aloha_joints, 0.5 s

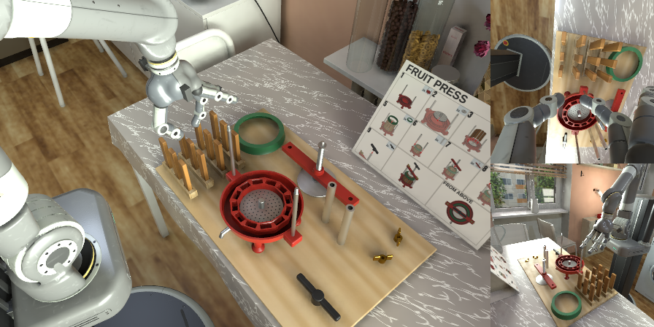R joints -25 -5 7 126 -19 63 -2, 392 197 269, 9 2 -100, 95 30 9, 27, tips 0 -26 175, 30 122 159, 0 24 178, -30 124 157. Torso joints 706. Camera 265 -472 899, 24 60 -76, 90 -42 -5
[-0.436, -0.093, 0.116, 2.199, -0.324, 1.108, -0.037, 0.18, 0.000, -0.026, 0.175, 0.030, 0.122, 0.159, 0.000, 0.024, 0.178, -0.030, 0.124, 0.157, 0.706]

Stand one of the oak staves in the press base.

[-0.523, 0.055, 0.242, 2.307, -0.309, 0.823, 0.407, 0.18, 0.000, -0.026, 0.175, 0.030, 0.125, 0.157, 0.000, 0.024, 0.178, -0.030, 0.125, 0.157, 0.707]
